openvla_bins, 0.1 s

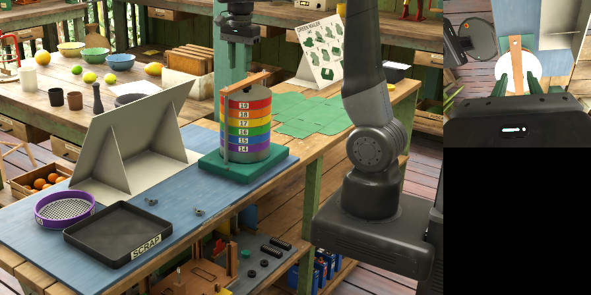R 53 -240 1572, 0 91 42, -81 -25 53, 41. Camera 796, 0 -91 -42

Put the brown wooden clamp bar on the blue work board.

128 128 128 128 128 128 96
